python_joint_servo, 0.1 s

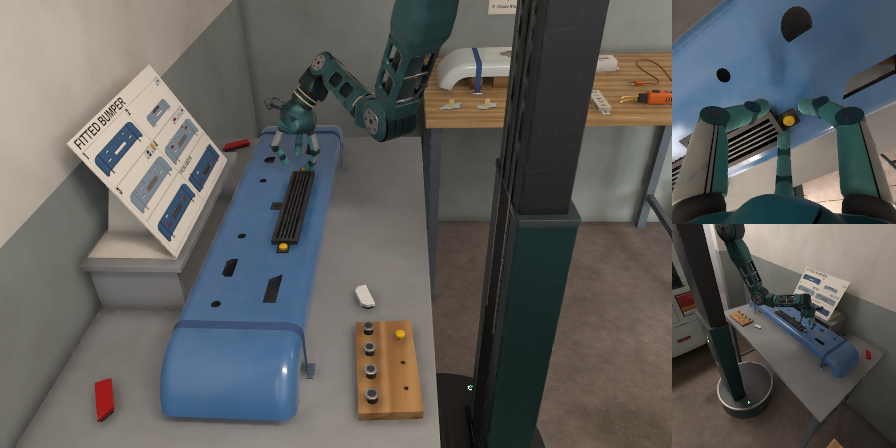R joints 58 17 85 44 -90 95, 389 -326 154, 14 -10 -99, -87 -48 -8, 46, tips 0 -28 152, 25 14 153, -32 18 156. Torso joints 836. Base. Camera 168 988 845, 8 -82 -56, -100 -6 -6
arm.servo_j([1.006, 0.300, 1.490, 0.764, -1.570, 1.664])
arm.gripper.move(0.046)
arm.move_thumb(0.000, -0.028, 0.152)
arm.move_index(0.025, 0.014, 0.153)
arm.move_middle(-0.032, 0.018, 0.156)
torso.move(0.836)
base.move(0.000, 0.000, 0.000)

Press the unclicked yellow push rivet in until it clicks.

arm.servo_j([0.937, 0.173, 1.728, 0.755, -1.634, 1.682])
arm.move_thumb(0.000, -0.029, 0.152)
arm.move_index(0.025, 0.015, 0.153)
arm.move_middle(-0.029, 0.017, 0.154)
